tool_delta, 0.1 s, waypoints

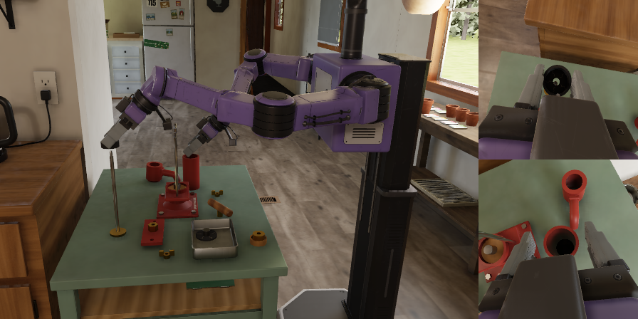R -165 466 1434, -71 71 6, 8 0 100, 76. L -339 331 1086, -70 71 -9, -13 0 99, 42. Base. Camera 616, 1 33 94, 100 -2 0

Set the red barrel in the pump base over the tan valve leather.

R488500512500500499500 L492493482499500501491 B500500500
